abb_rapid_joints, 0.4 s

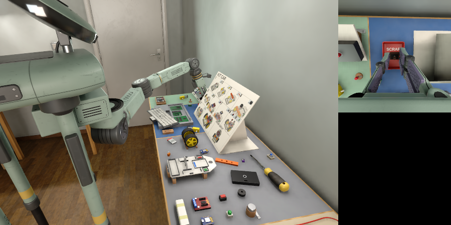R joints -52 96 79 53 82 84 20, 904 245 76, 32 -18 -93, -37 -93 5, 23. Torso joints 615. Base. Camera 125 -665 555, 43 79 -44, 86 -50 -5
MoveAbsJ [-52.1,95.9,78.6,52.9,82.1,83.5,19.6], vmax, fine, tool0;
g_MoveTo 23.1;
Set_torso [614.7];
Set_base [0.0,0.0,0.0];

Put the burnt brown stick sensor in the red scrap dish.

MoveAbsJ [-52.5,95.5,78.6,53.6,82.3,82.7,19.2], vmax, fine, tool0;
g_MoveTo 14.3;
Set_base [0.1,0.0,0.0];
